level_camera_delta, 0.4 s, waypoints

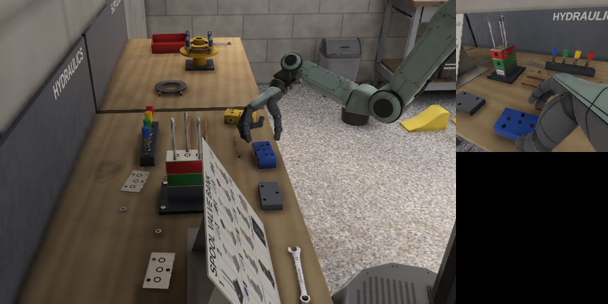R 114 663 1247, 7 82 -57, -99 -1 -14, 72, tips 19 11 149, 31 102 150, 8 102 150, -13 49 80. Base. Camera 733, 0 50 87, 100 -1 0

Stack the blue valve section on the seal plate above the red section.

R503535479501500498501t500500500i500500500m500500500r500500500 B500500500
